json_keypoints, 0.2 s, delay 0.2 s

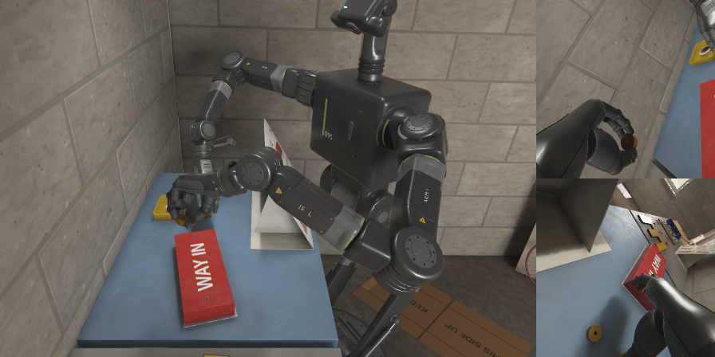R 371 -257 78, 16 -4 -99, 10 99 -3, 96, tips 15 -31 112, 21 124 112, 4 125 113, -13 125 110, -29 119 90. L 540 97 283, 44 -10 -89, -43 85 -31, 18, tips 14 -29 124, 24 -61 125, 6 -63 124, -10 -43 56, -22 -42 51. Base. Camera 707 760 750, -42 -77 -49, -88 47 3
{"right": {"points": [351.3, -251.3, 195.9, 364.7, -314.3, 79.2, 376.6, -199.0, 75.9], "thumb": [15.1, -30.9, 111.6], "index": [21.1, 124.0, 111.8], "middle": [3.8, 124.7, 113.2], "ring": [-12.8, 124.8, 110.0], "little": [-28.7, 119.1, 90.3]}, "left": {"points": [487.8, 109.4, 390.0, 532.2, 113.1, 277.0, 548.4, 80.9, 288.6], "thumb": [14.0, -29.0, 124.2], "index": [23.6, -61.1, 124.8], "middle": [5.9, -62.7, 124.0], "ring": [-10.0, -43.0, 56.1], "little": [-22.1, -41.7, 50.7]}, "base": [0.0, 0.0, 0.000]}

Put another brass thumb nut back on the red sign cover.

{"right": {"points": [335.1, -282.1, 187.5, 363.2, -343.7, 72.7, 352.0, -228.4, 66.6], "thumb": [15.1, -30.8, 111.7], "index": [21.1, 124.1, 111.6], "middle": [3.8, 124.4, 113.8], "ring": [-12.7, 125.0, 109.9], "little": [-28.8, 119.7, 89.5]}, "left": {"points": [488.2, 109.2, 389.9, 535.8, 106.4, 279.1, 545.5, 86.9, 286.2], "thumb": [16.1, -48.3, 118.1], "index": [22.1, -51.9, 122.0], "middle": [5.6, -53.2, 119.7], "ring": [-10.2, -42.8, 56.0], "little": [-21.5, -41.9, 51.3]}, "base": [-0.1, 0.1, 0.000]}
